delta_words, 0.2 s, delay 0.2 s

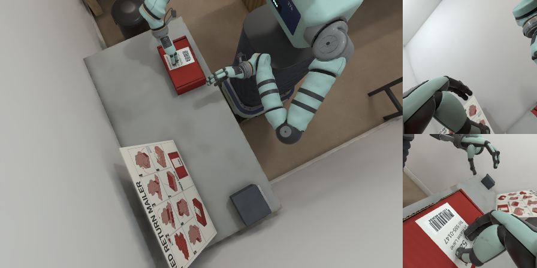R -119 896 491, 1 100 -1, 42 -2 -91, 24, tips 14 21 104, 18 58 105, 4 58 105. L 46 821 348, -79 47 -39, 42 88 21, 60, tips 12 -3 104, 18 -75 105, 3 -76 106. Base. Camera 1772, 0 98 18, 100 0 0

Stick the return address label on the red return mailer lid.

R left 26 up 35 away 26 tipaway 0 open 3t499498501i500501500m500501500 L left 1 down 1 near 1 tipaway 0 open 1t500500500i500500500m500500500 B500500500
